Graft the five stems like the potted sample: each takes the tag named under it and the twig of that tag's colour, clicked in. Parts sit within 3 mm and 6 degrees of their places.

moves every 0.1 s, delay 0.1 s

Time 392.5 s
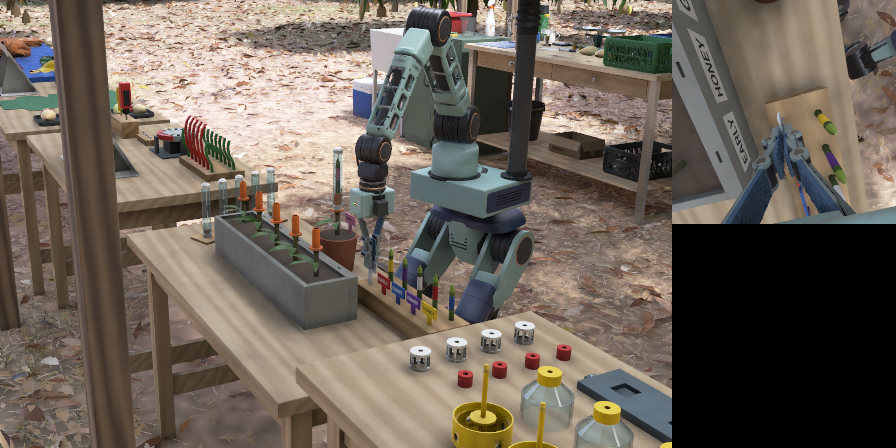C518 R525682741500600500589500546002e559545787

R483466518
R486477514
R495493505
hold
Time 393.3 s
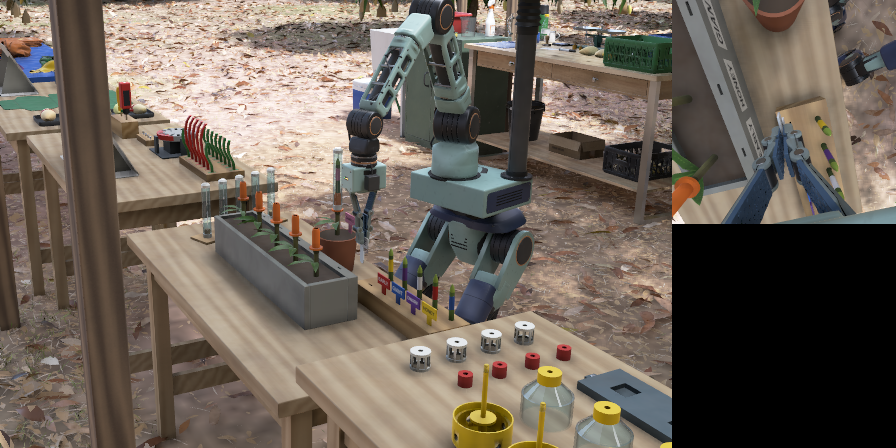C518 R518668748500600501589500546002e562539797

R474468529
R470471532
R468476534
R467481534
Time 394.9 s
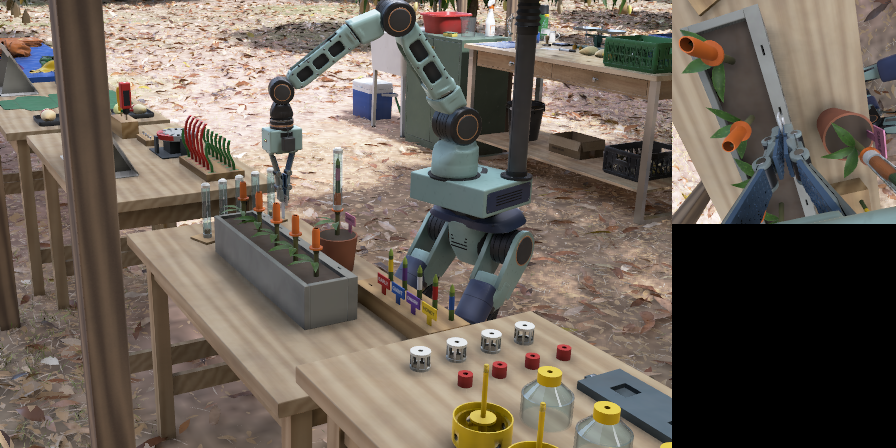C518 R466660804501600501589499546002e539543815

hold
hold
hold
hold
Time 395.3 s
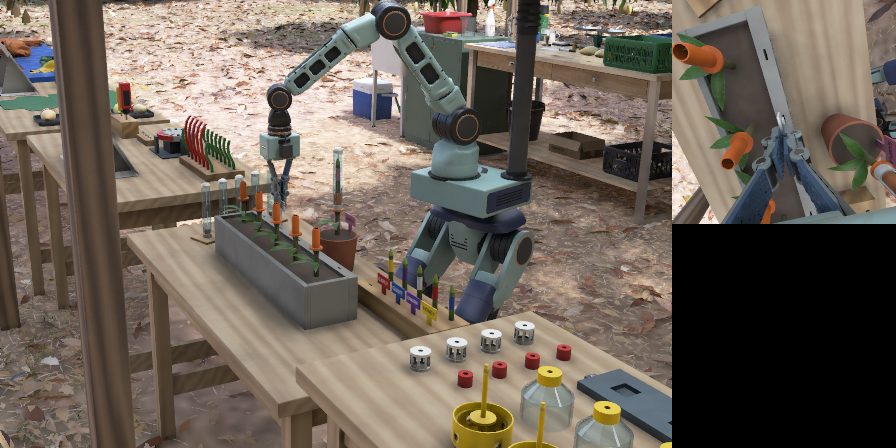C518 R465664806500600501589500546002e537544815

R500502500
R500505500
R500511500
R500517500
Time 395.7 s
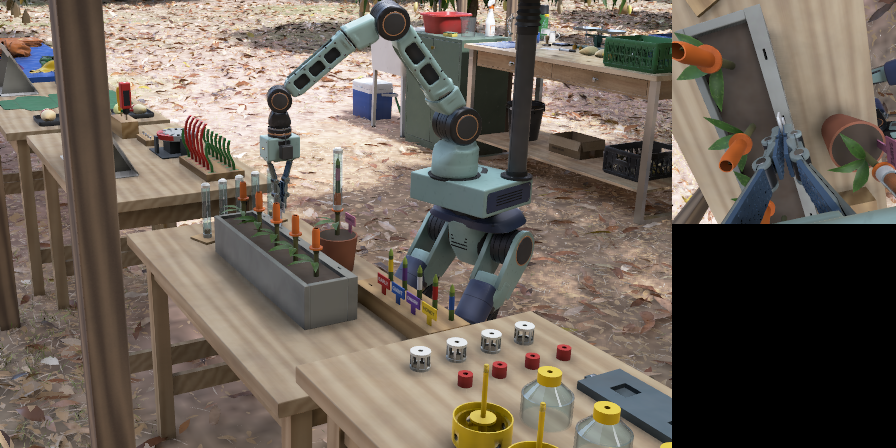C518 R465666806500600501589500546002e536544815

R500517500
R500514500
R500508500
hold
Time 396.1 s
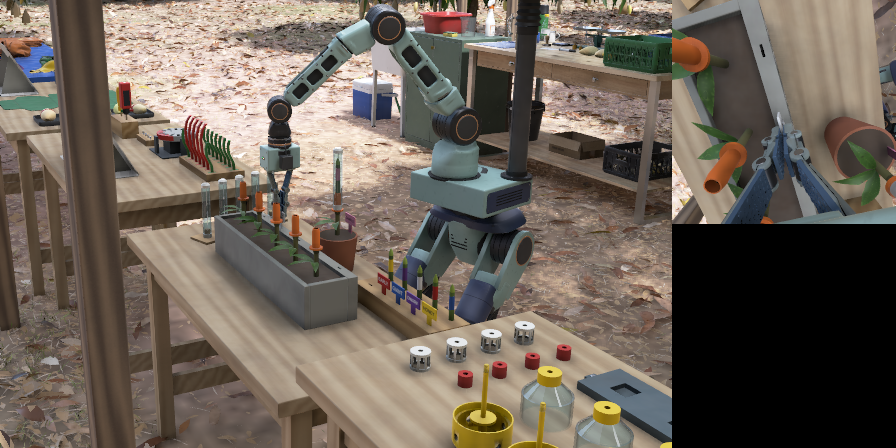C518 R465672806500600501589500546002e533547814

hold
R500500500500500500522
hold
hold
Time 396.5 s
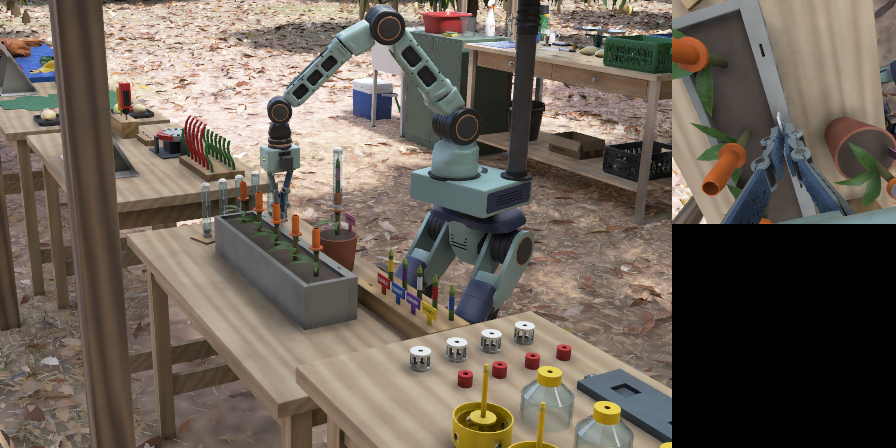C518 R465672806500600501589500546009e533547814

hold
hold
hold
R500494500
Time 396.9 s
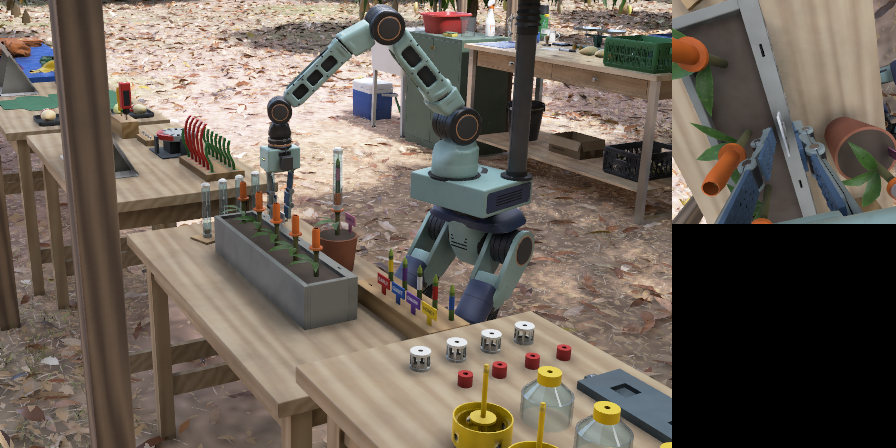C518 R465672806500600501589500546028e533547814

R500481500
R505471493
R515467482
R525472471
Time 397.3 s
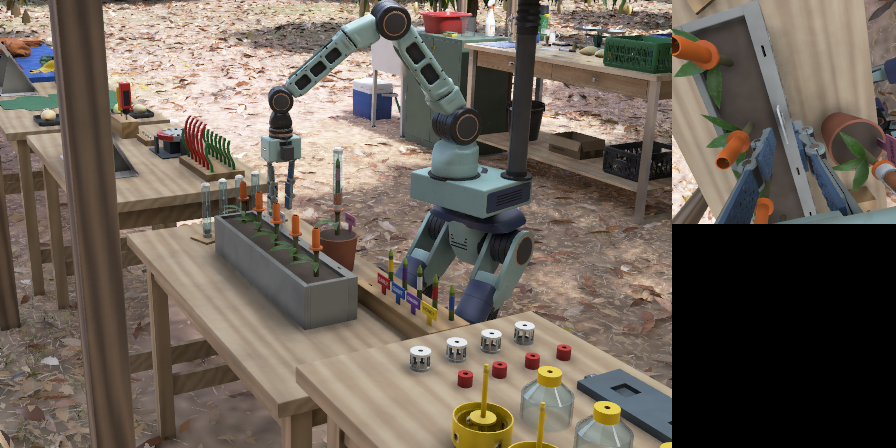C518 R467663804500600501589500546028e537544814

R531482465
R533490460
R534495459
R534498460
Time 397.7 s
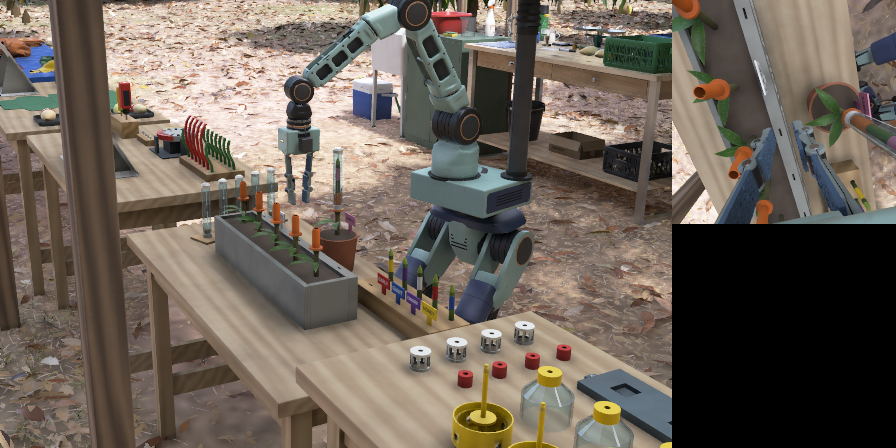C518 R480656788499600501589500546028e549538812

R535499459
R535500459
R534502460
R535504459499500499500
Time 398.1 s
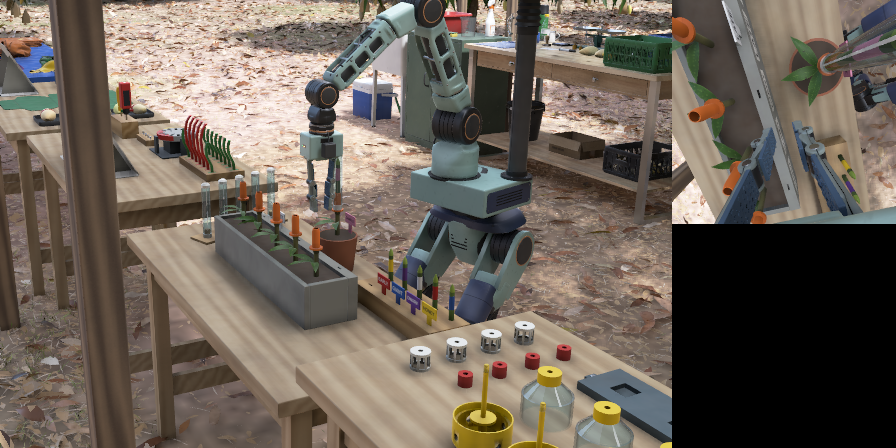C518 R495656770499600501589500546028e556536808

R535505459
R535506460
R534506460
R534508460
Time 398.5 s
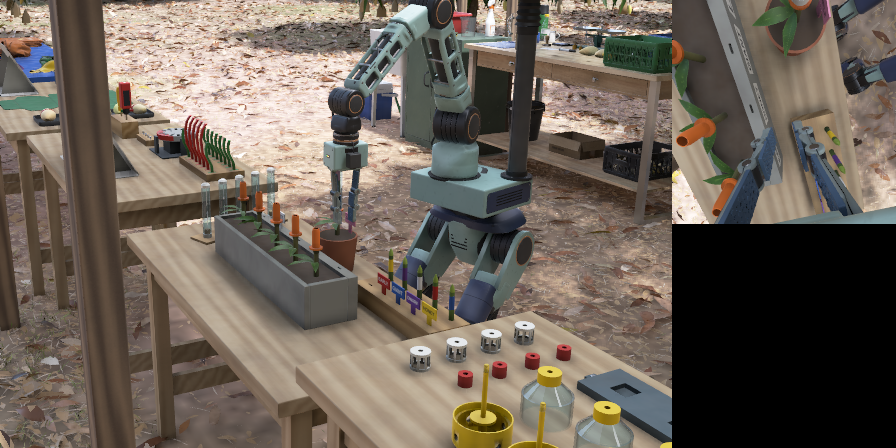C518 R510658753500600501589500546028e561536802

R534510460
R533512461
R532514462
R528516468
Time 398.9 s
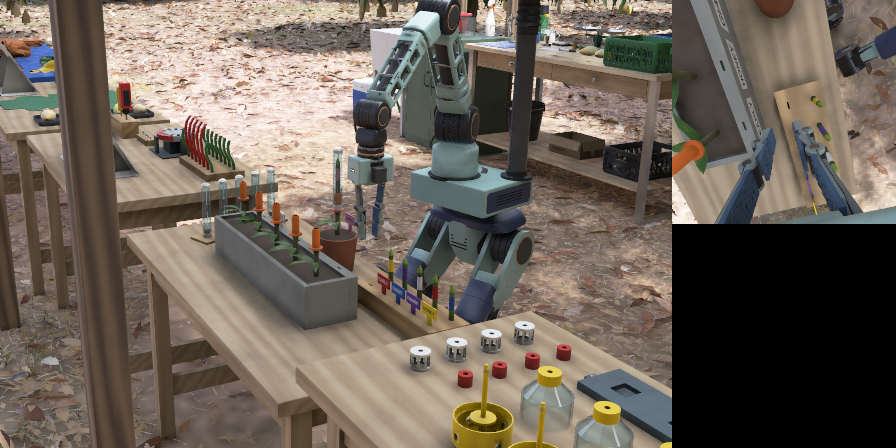C518 R525663736500600501589500546028e565539794

R520517477
R511514487
R505508494e496503497
R501501499
